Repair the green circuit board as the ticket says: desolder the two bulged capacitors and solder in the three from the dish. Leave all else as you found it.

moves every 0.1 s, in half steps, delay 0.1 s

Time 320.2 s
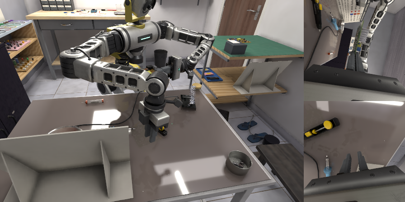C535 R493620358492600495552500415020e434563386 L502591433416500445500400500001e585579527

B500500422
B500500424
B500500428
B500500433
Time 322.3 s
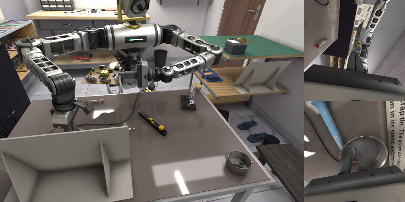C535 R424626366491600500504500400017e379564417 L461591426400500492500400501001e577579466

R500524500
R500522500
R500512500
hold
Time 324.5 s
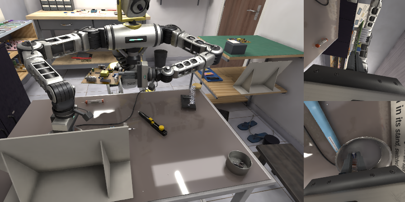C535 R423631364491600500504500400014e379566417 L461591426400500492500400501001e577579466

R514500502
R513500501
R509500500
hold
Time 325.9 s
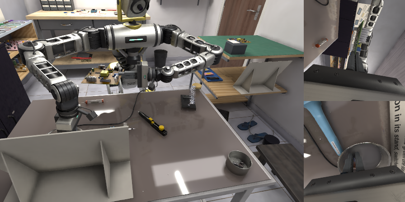C535 R426629364491600500504500400008e381566416 L461591426400500492500400500001e577579466

R502432510497502488500
R508434521497504474500
R512434530495506460500
R513432537492508450500
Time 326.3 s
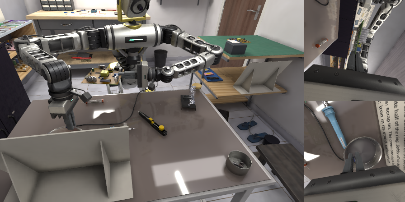C535 R427614367502600498501498400008e375562420 L461591426400500492500400501001e577579466

R516430541493508444500
R515430543494508442500
R515430543492508441500
R515430544492508441500
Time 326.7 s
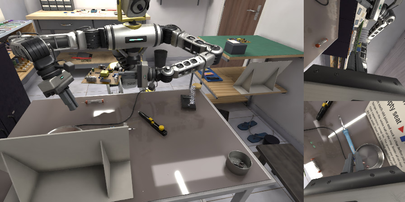C535 R430599376541591490493492401008e361563434 L461591426400500492500400501001e577579466

R513434548494508442500
R513442552495508440500
R512450559495506440500
R509460566497504441500e470522601 Le498502499
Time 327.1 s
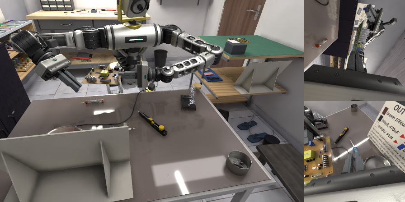C535 R433584386575563481482492402008e350566453 L461591426400500492500400501001e577579466

R508470572497502441500e480534599 L502500496
R508474577497502441500 L513500477
R506478571498502444500 L525498456499498502500
R504486544499502464500 L531498448
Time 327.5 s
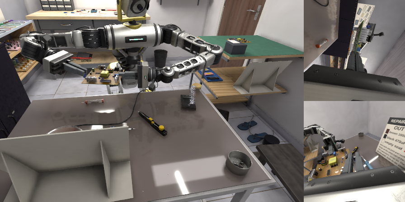C535 R435576402594524477477497403008e346572476 L462591424400500492500400501001e577578466

R504496515 L527498451
R520506500500498500500 L516498470502498501500
R536514499
R535518501
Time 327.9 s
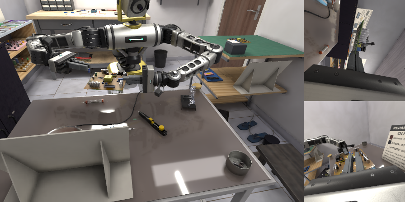C535 R438575408597508476476500403008e346576482 L468591414400500491500400500001e576577465

R524522500
R512526499 L500500500
R504528500
R500518500
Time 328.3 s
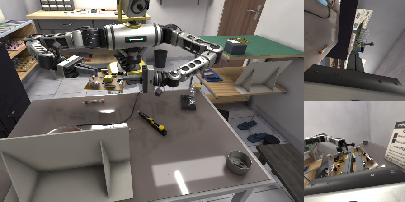C535 R443580408597509476476500403008e346576478 L468591414400500490500400500001e577577465

hold
hold
R500506500
R502512501
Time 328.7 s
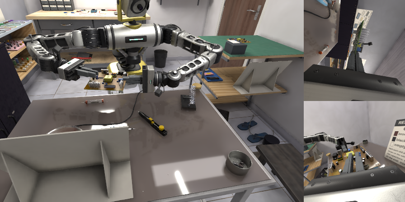C535 R443582408597509476476500403008e346576478 L468591414400500490500400500001e577577465

R502512501
R500510500
R500510500
R500510500
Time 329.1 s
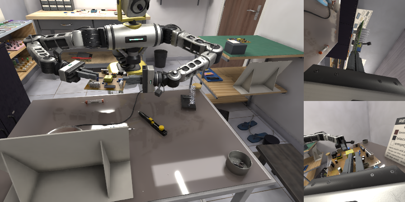C535 R444585408597509476476500403008e346576477 L468591414400500490500400500001e577577465

R500506500
hold
hold
R500498500
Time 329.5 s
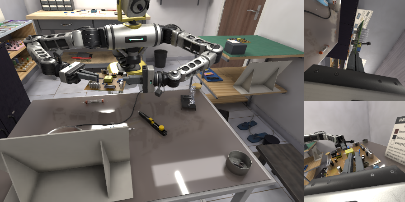C535 R444586408597508476476500403008e346577477 L468591414401501490499400500001e577577465

R500496500500500500510
R500496500500500500506
hold
L500500500499500502500
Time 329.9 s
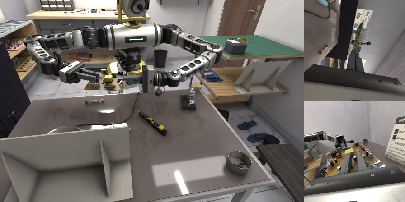C535 R444585408597508476476500403015e346576477 L468591414400500490500400500001e577577465

R500498500
R497488501
R495476502
R496470500
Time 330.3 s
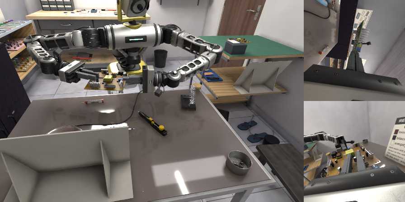C535 R443584408597508476476500403014e346576478 L468591414400500490500400500001e577577465

R496472500500500504500
R500482500502498523500
R504492500504496544500
R507496499506496554500e503466451
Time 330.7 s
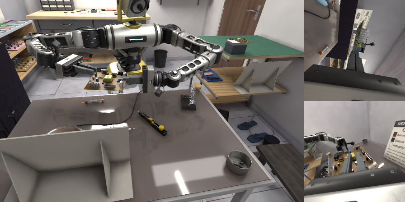C535 R442579408596516477477499403014e346573477 L468591414400500490500400500001e577577465

R504496497508496554500
R500494496506496554500
R499494497505496555500
R501494498507498556500
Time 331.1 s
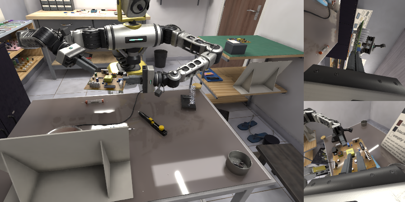C535 R443578407582555482482495402014e347567464 L468591414400500490500400500001e577577465

R501496498508498554500
R500500500508494554500
R501504503508494554500 L500498500
R504508502508494554500
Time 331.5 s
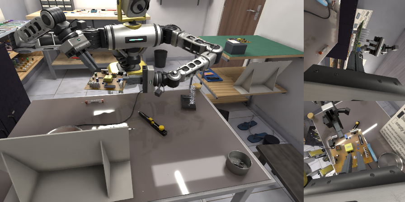C535 R443577407553584488487494401014e356563441 L468591414400500490500400500001e577577465

R505510503509492555503e580464418
R505510504511492556500e583458431
R505508504509492551500e577452450
R504504502505496531500e545468475
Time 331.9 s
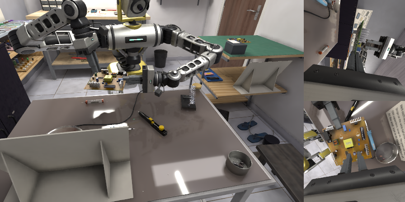C535 R444579407514599497494498400017e373556423 L468591414400500490500400500001e577577465

hold
hold
hold
hold
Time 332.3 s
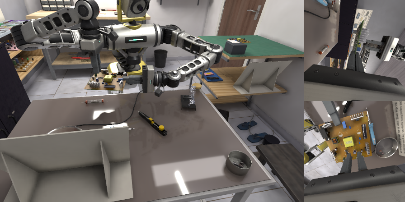C535 R445579408500600500496500400017e379552420 L468591414400500490500400500001e577577465

hold
R497520501500498500500e493498506
R497540501e487500509
R498540499
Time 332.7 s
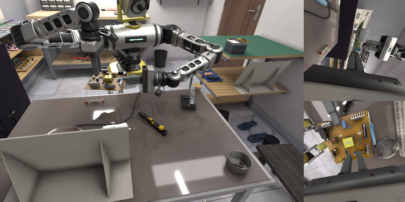C535 R444582408500600500497500400017e378552420 L468591414400500490500400500001e577577465

R500530500
R500516500
hold
R500500500
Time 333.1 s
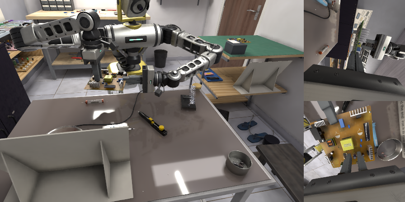C535 R444588408500600500497500400017e376553421 L468591414400500490500400500001e577577465

R500500500500500500483
hold
hold
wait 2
R500496500
